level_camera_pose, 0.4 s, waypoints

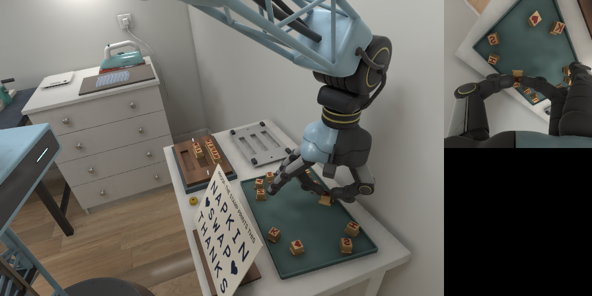R 167 424 411, -3 100 2, -89 -3 46, 10, tips 0 -19 158, 30 106 171, 0 15 160, -30 107 170. Base. Camera 502, -7 57 82, 99 12 0
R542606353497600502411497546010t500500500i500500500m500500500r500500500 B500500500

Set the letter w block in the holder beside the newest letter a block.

R526604365496600506446493584000t500508496i500492505m500489494r500491505
